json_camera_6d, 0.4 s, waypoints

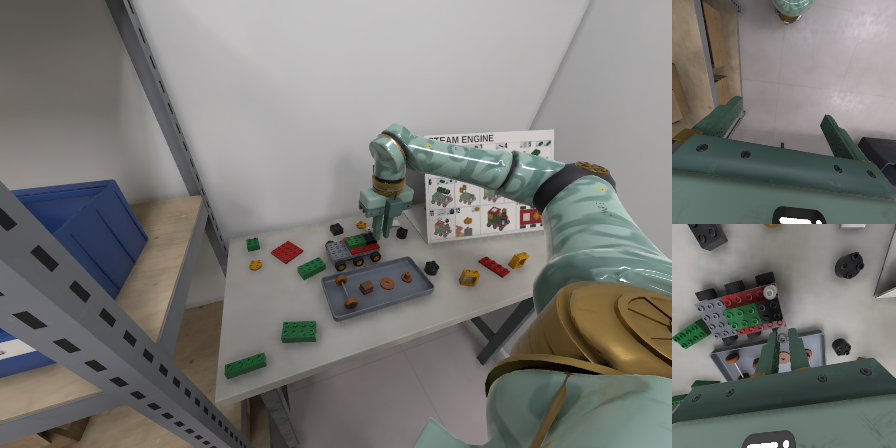R 112 24 558, 1 81 59, 95 -20 26, 14. L -402 421 -107, 1 81 59, 20 57 -79, 110. Base. Head -42 36. Camera 430, 0 -81 -59
{"right": {"position": [0.112, 0.024, 0.558], "rotation": [-0.327, -0.551, 0.768, 0.945, -0.198, 0.260], "gripper": 0.014}, "left": {"position": [-0.402, 0.421, -0.107], "rotation": [0.979, -0.127, 0.160, 0.204, 0.575, -0.793], "gripper": 0.110}, "base": [0.000, 0.000, 0.000], "head": [-0.733, 0.627]}

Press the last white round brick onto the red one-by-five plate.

{"right": {"position": [0.112, 0.030, 0.561], "rotation": [-0.328, -0.547, 0.770, 0.945, -0.196, 0.263], "gripper": 0.000}, "left": {"position": [-0.402, 0.421, -0.107], "rotation": [0.979, -0.127, 0.160, 0.204, 0.575, -0.792], "gripper": 0.110}, "base": [0.000, 0.000, 0.000], "head": [-0.733, 0.626]}
